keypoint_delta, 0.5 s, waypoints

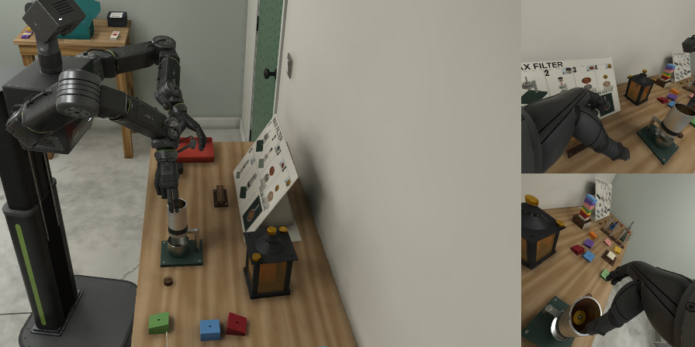R -187 860 1117, 7 100 2, 12 1 -99, 73, tips 12 -4 104, 20 82 106, 6 82 105, -8 34 52, -18 33 47. L -183 844 1395, -6 70 -71, -100 0 8, 72, tips 13 3 105, 18 -81 106, 3 -82 106, -11 -82 102, -24 -82 89. Base. Camera 1096, 4 56 83, 100 -7 0

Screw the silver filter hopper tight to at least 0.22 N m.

R442501373562477524591482539t501501500i500501500m499500499r500500503l501500504 L499500498496500500505500499t500500500i500500500m500500500r500500500l500500500 B500500500
